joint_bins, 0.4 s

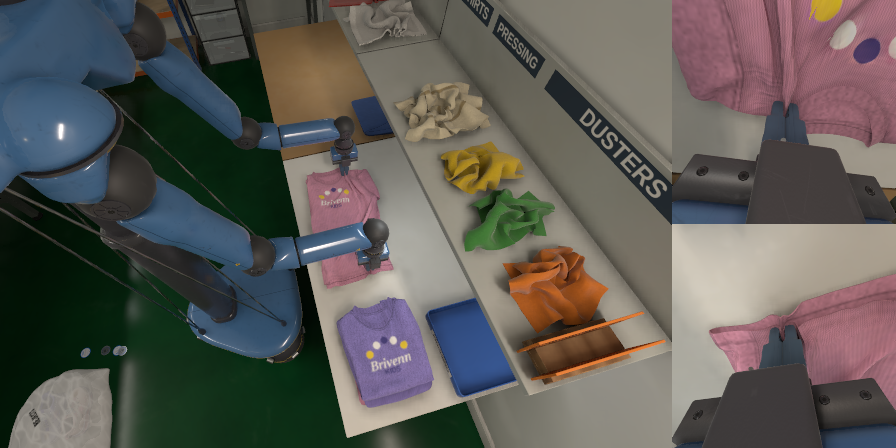R joints -3 15 73 0 -89 95, 525 -195 15, -1 0 -100, -100 4 1, 4. L joints 0 18 69 0 -87 -93, 540 217 15, -1 0 -100, -100 4 1, 4. Torso joints 761. Base. Camera 348 -592 1002, 9 50 -86, 97 -23 -3

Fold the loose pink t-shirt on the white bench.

128 126 134 128 126 127 16 128 126 133 128 126 128 15 128 128 128 128
